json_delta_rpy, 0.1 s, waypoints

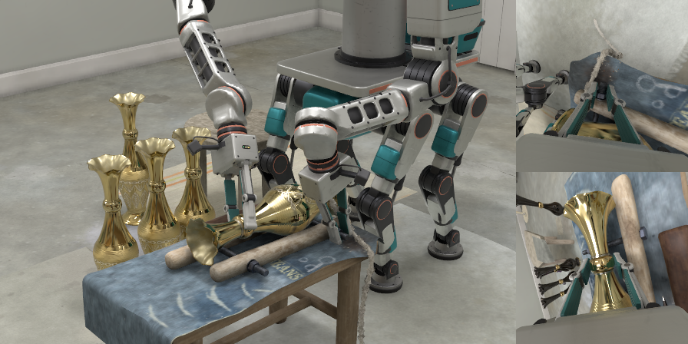R 652 211 370, 34 55 -77, -3 -81 -59, 49. L 464 308 325, -31 -1 -95, 95 0 -31, 21. Camera 1667 1411 1152, -61 -69 -39, -75 66 0

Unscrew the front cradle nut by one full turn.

{"right": {"position": {"x": -1.1, "y": -0.4, "z": 1.0}, "rotation": {"roll": -0.1, "pitch": 0.2, "yaw": 0.3}, "grip": 0.25}, "left": {"position": {"x": 1.7, "y": 0.3, "z": -0.9}, "rotation": {"roll": 0.4, "pitch": 8.9, "yaw": 0.0}, "grip": 0.21}}
